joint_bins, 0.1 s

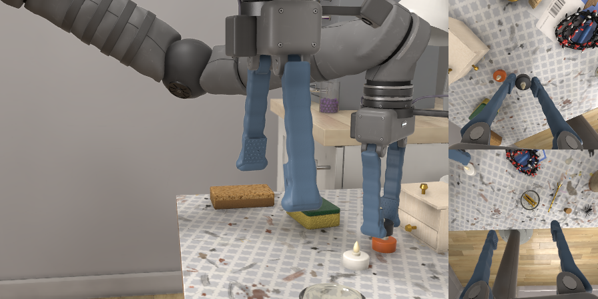R joints 77 17 -78 97 121 -123 97, 492 -1 190, 0 0 -100, 40 -92 0, 124. L joints 52 22 -43 71 91 -127 43, 632 223 70, 1 0 -100, -50 -86 -1, 35. Camera 517 -479 321, -15 97 -21, 99 15 0

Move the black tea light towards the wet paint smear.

128 128 128 128 128 128 128 255 123 135 123 148 136 124 145 67
